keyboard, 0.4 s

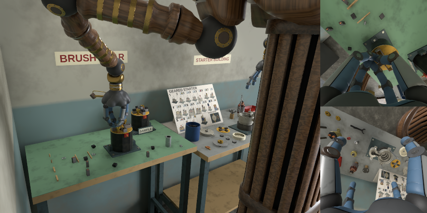R 700 313 1469, 0 100 0, -99 0 -16, 195, tips 0 -110 179, 109 0 179, 0 109 179, -109 0 179. L -196 425 999, 0 100 1, -69 -1 72, 0, tips 0 14 177, 10 13 173, 16 -1 168, 1 -5 166. Base. Camera 1373, 1 31 95, 100 -3 0

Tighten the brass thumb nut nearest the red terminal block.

R> d1 s1 L> d1 r1 z32 thumb 0 35 17 index 44 6 24 middle 6 -45 23 ring -41 1 20
